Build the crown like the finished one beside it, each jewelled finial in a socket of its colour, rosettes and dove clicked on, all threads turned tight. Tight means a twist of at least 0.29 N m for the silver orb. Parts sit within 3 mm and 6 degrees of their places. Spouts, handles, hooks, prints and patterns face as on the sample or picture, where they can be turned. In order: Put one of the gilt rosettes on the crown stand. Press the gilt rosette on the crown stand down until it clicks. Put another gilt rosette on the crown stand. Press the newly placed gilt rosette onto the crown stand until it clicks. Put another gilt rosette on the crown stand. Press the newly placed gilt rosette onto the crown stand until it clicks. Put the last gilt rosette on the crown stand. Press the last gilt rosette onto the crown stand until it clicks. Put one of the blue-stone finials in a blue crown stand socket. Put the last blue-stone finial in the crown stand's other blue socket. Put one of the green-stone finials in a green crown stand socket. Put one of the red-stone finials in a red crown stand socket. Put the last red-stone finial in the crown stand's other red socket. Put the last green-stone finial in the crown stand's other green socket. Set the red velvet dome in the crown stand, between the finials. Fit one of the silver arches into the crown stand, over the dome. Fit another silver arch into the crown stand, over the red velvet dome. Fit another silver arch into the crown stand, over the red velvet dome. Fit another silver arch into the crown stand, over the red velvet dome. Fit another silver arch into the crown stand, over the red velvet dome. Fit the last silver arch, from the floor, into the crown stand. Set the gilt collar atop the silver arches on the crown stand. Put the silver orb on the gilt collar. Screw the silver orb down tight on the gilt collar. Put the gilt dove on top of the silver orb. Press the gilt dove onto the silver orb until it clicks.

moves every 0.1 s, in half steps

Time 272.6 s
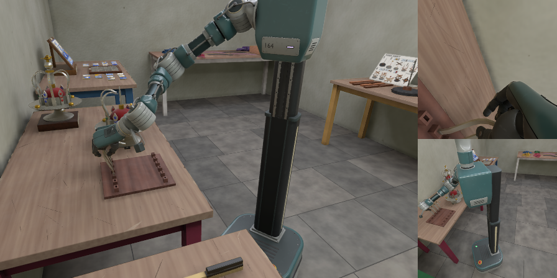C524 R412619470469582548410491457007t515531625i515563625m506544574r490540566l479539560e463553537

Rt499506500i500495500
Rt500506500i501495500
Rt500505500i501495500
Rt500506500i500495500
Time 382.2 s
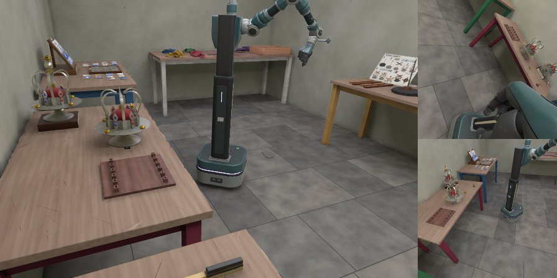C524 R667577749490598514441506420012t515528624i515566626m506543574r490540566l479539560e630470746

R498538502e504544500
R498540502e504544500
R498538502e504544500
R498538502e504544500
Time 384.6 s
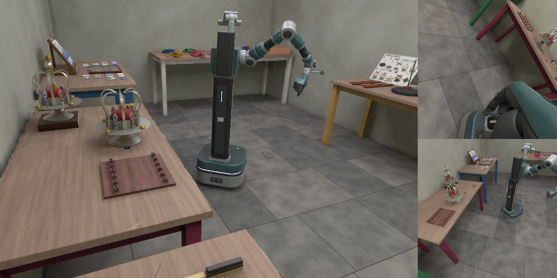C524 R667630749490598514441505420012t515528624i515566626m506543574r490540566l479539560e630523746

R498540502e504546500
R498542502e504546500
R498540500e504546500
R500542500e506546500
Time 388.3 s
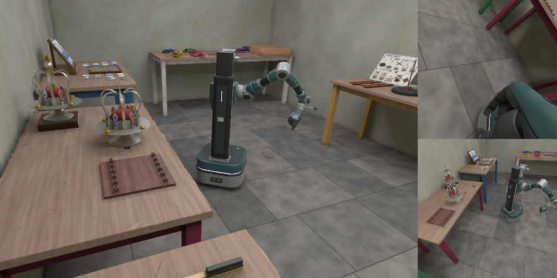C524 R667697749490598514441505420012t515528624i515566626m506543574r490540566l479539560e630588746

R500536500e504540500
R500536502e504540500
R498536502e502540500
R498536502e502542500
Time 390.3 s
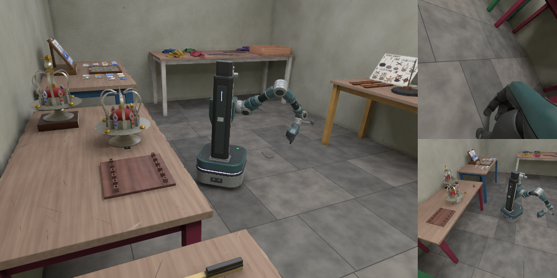C524 R667726753489599513448505415011t515527624i515565625m506543574r490540566l479539560e629618746

R505514567498458498500t501505499i501492498m500500499r500501499l500500499
R507516571496454496500t501500500i500499500m500501500r500501500l501500500
R508518581496448494500t500506499i501495499m500500499r500500499l500500499
R507520591496442494500t499499501i499504501m500500501r500500501l500500501e536520529
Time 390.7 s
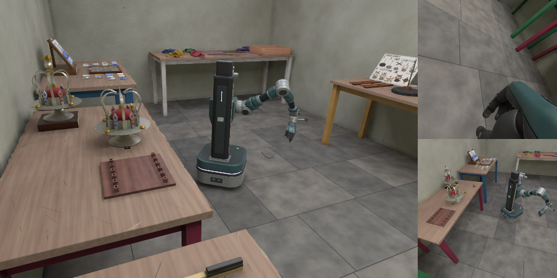C524 R669729769489599506482504402005t516531623i516560624m507543573r490540565l479539559e635619753

R509522601498436494500
R508524605498432494500
R508524605498430494500
R508524605500430494500i500501500
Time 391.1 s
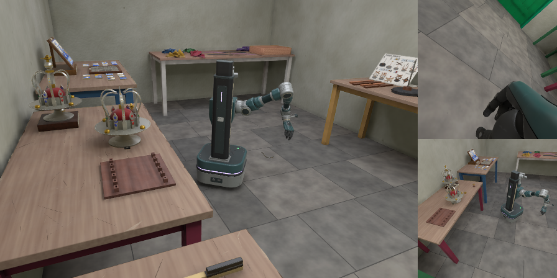C524 R671735791492600500533503406009t515529625i515564625m507543575r490540566l478539560e644626760

R508524607503432492500
R506526605503432492500
R505528603505434492500
R501530600507438492500
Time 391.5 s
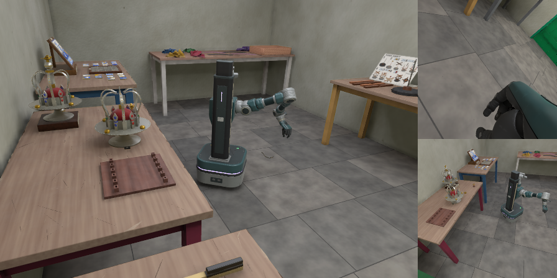C524 R673740814497600500575502434010t515529625i515564625m507543575r490540566l478539560e653637767

R495536596511442491500
R489542593513444491500
R483546591517448493500
R480552587519454493500
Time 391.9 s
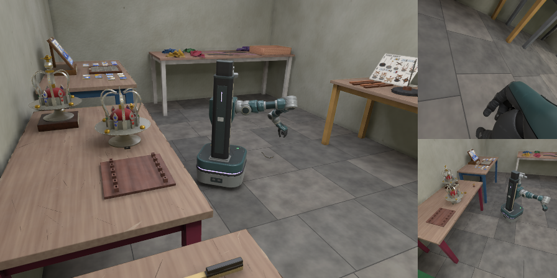C524 R670750835502600510595502469010t515529625i515564625m507543575r490540566l478539560e660653771

R476556584523458494500
R472562582524460496500
R470564580526462496500
R468566580526464498500
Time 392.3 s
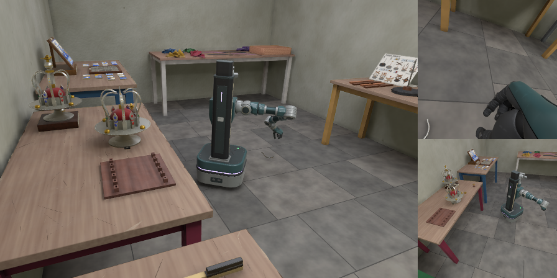C524 R664763854499596528600501498010t515529625i515564625m507543575r490540566l478539560e662673773

R468566580526464500500
R470566580526464502500
R470566576524464504500
R473568572524466506500
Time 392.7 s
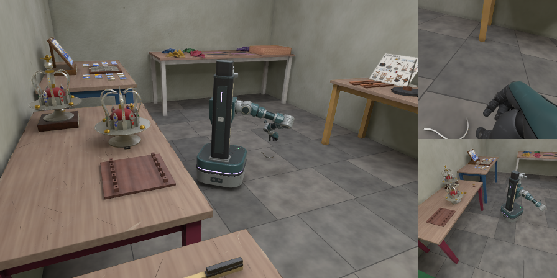C524 R658775871490590542598501522010t515529625i515564625m507543575r490540566l478539560e659692774

R477568565522470506500
R480568555518474505500e477568518
R485568543514480505500
R489566535512484503500
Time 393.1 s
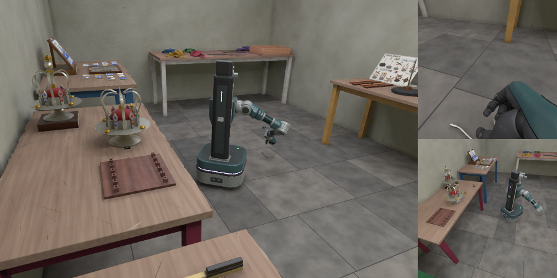C524 R653789884477583550592500540010t515529625i515564625m507543575r490540566l478539560e654708778

R492566524508490503500
R495562514504494502500
R498554506502496500500
R498546500
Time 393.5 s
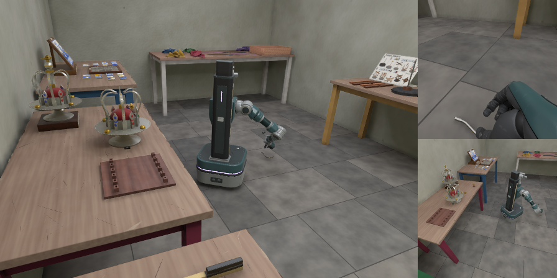C524 R652802888473581552589500546010t515529625i515564625m507543575r490540566l478539560e648719781

R500538498
R500530500e485520509
R500520500
R500512500
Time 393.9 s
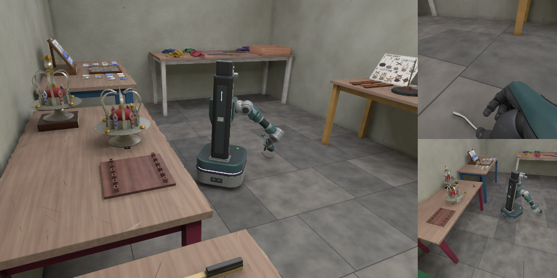C524 R652810888473581552589500546010t515529625i515564625m507543575r490540566l478539560e644724782

R502506498
hold
hold
hold
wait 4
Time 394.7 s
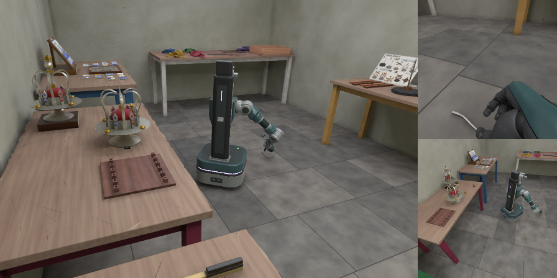C524 R652810888473581552589500546010t515529625i515564625m507543575r490540566l478539560e644725782

R502510500500502500500
R502522498
R502532498500504500500
R504538498
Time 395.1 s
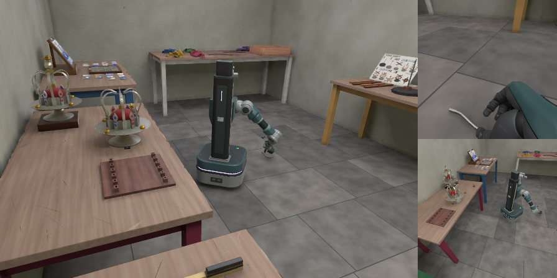C524 R652816887474581553590500544010t515529625i515564625m507543575r490540566l478539560e641728783

R502536498
R500530500500502500500
R500522500
R500514500
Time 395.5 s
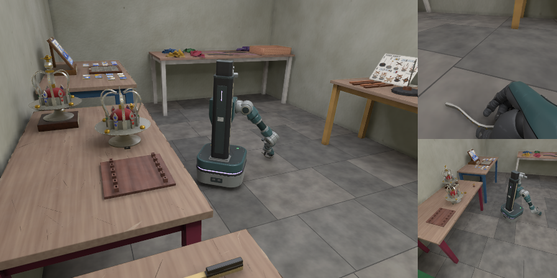C524 R653822887474581553590500543010t515529625i515564625m507543575r490540566l478539560e636733785

hold
hold
hold
R500500500
R500502500
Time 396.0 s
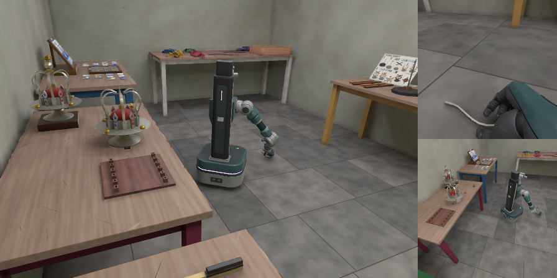C524 R652823887474581553590500543010t515529625i515564625m507543575r490540566l478539560e635734785

R500504502
R500504502
R500504500
R502504500
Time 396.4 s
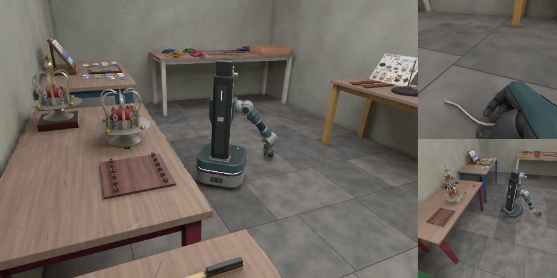C524 R652824887474581553590500543010t515529625i515564625m507543575r490540566l478539560e634735786

R500506500
R500504500
R500504500
R500504500
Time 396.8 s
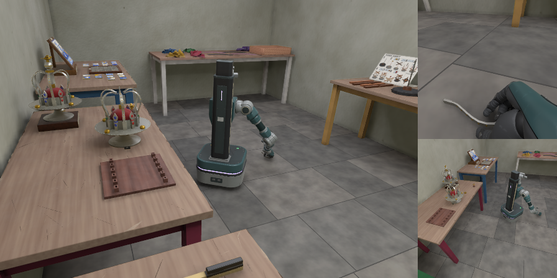C524 R653826887474581553590500543010t515529625i515564625m507543575r490540566l478539560e633736786

R500504500
R500504500
R500506500
R500506500502498500500
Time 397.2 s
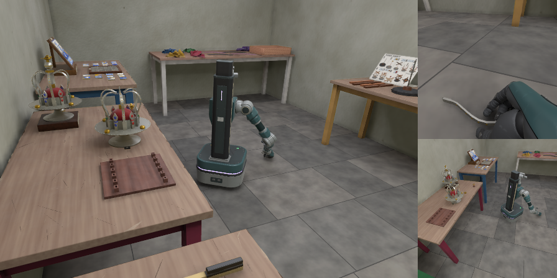C524 R653827888474581553590500543010t515529625i515564625m507543575r490540566l478539560e632737787

R500504500
R500504500
R500504502
R500498500
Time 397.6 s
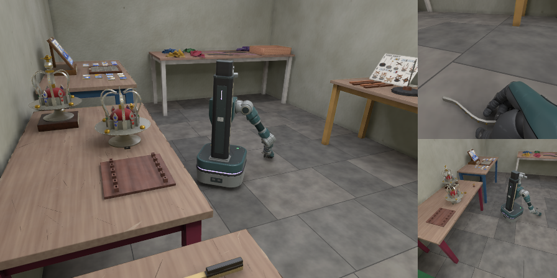C524 R653828888474580553590500544010t515528625i515564625m507543575r490540566l478539560e630738787

Rt500502500
hold
Rt500501500
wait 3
Rt500500499
hold
Rt500499500
hold
hold
Rt500505500i500495500
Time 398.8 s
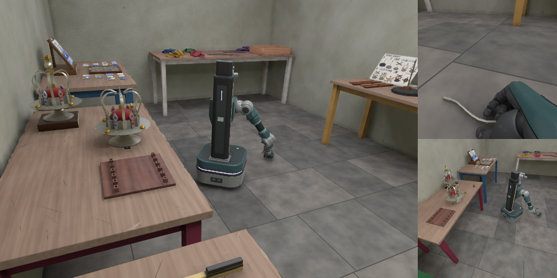C524 R653828888474581553590500544010t515529624i515564625m507543575r490540566l478539560e630738787

hold
Rt500505500i501495500
Rt500504500i501495500
Rt500504500i501495500
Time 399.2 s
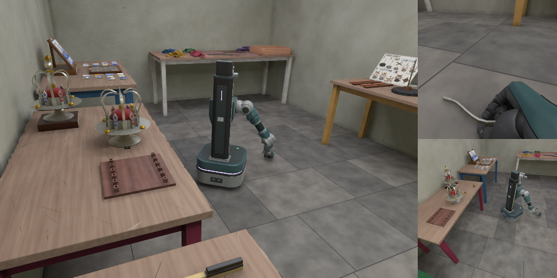C524 R653828888474581553590500544001t515535624i516558626m507543575r490540566l478539560e630738787

Rt500504500i500495500
Rt500505500i500495500
Rt500501500i500498500
Rt500504499i501495498m500500499r500500499l500500499
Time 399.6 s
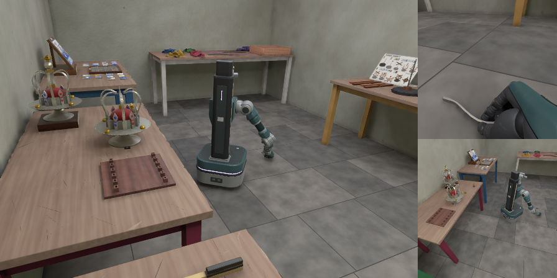C524 R653828888474581553590500544000t515538625i516555626m507543575r490540566l478539560e630738787

Rt501508497i502490496m500500497r500500497l501500497
Rt501512495i502492496
Rt501513495m500500497r500500497l501501497
Rt501512496i501493496m500500497r500500497l501500497
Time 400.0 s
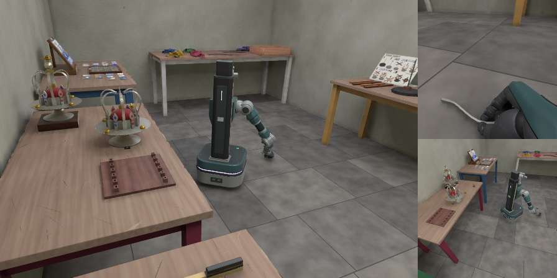C524 R653828888474581553590500544000t515538624i517553626m507543572r490540564l479539557e630738787

Rt501509497i501491496m500500497r500500497l500500498
Ri501490496m500500497r500500497l500500498
hold
Rm500500497r500501497l500501498
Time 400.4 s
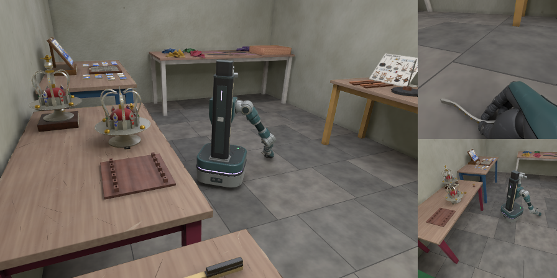C524 R653828888474581553590500544000t515539624i516554625m507543568r490540560l479540554e630738787

hold
Rm500500497l500501498
Rm500500497r499501498l500501498
hold
R500494500
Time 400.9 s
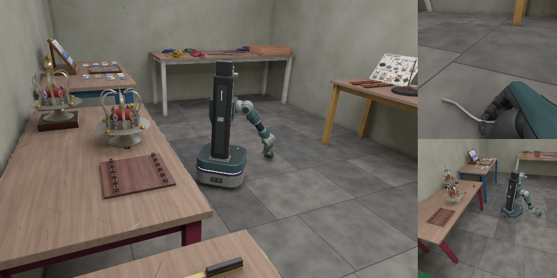C524 R653828888474581553590500544000t515539624i516554625m507544564r490542556l478541551e630738787

R500486500m500501499r500502499
R500474500
R498462502
R498454502
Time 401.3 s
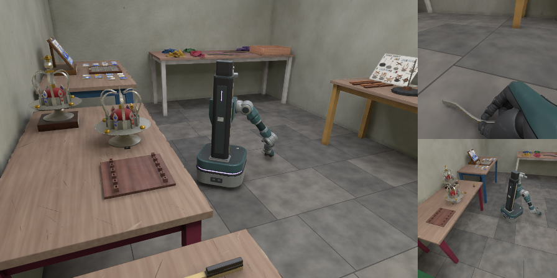C524 R653823888474581553590500544000t515539624i516554625m507545563r490543556l478541551e634735785

R500448500
R500452498
R498466500
R498482500
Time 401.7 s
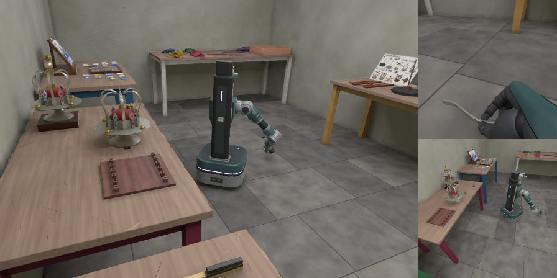C524 R653814888474581553590500544000t515539624i516554625m507545563r490543556l478541551e641728782

hold
hold
R500498500
hold
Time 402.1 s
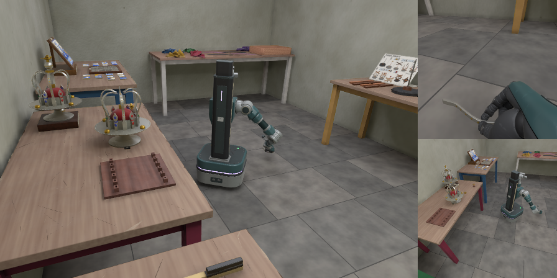C524 R652813888474581553590500544000t515539624i516554625m507545563r490543556l478541551e641728782

R500484500498500498500
R498462498498498498500
R496440498496492496500e542446497
R494426496492488495500
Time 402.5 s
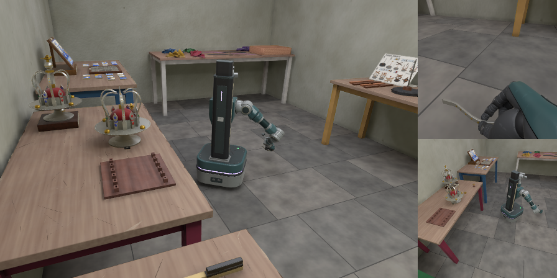C524 R652806887474582551589499546000t515539624i516554625m507545563r490543556l478541551e646722781

R496412498487484491500
R492406497483478489500
R492404497481474485500
R494404498477468482500
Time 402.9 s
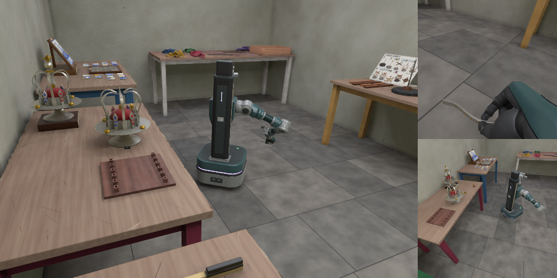C524 R651787886475589537581498559000t515539624i516554625m507545563r490543556l478541551e657703782

R492402497476464478500
R492402497476462476500
R490404497478462474500
R490404499478462470500
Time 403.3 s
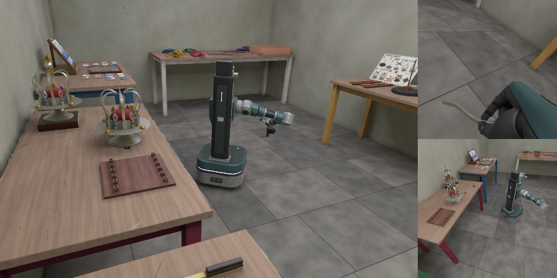C524 R650766885485598514561498579000t515539624i516554625m507545563r490543556l478541551e662688782

R488404499480460468500
R488404497482460467500
R488404497484460467500
R488406497488460465500
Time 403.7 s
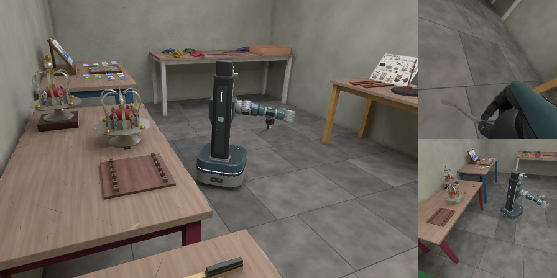C524 R648745884507600499535498594000t515539624i516554625m507545563r490543556l478541551e663682782

R486406495492460465500
R486406493494460466500t500507498i502489496
R488406493497462464500
R488408493497462464500
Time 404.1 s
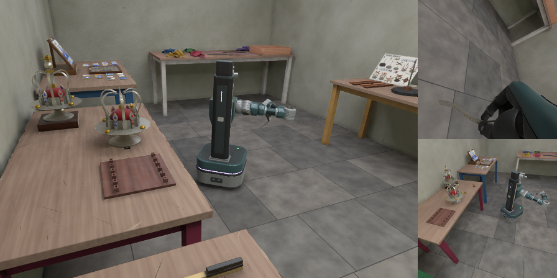C524 R646725882534594501505497600000t515538624i517554625m507545563r490543556l478541551e663677781

R489408491499462464500
R489408491502462466500
R489408491504464468500t502509497
R489410489508466471500
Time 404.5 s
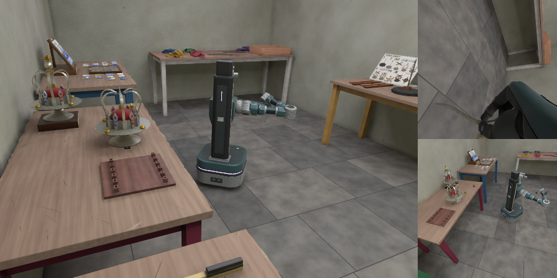C524 R645707881553584513479498598000t514538624i517553625m507545563r490543556l478541551e663673777

R489410489510466471500
R491410489510466471500
R493416491510470473500
R495428492510474477500
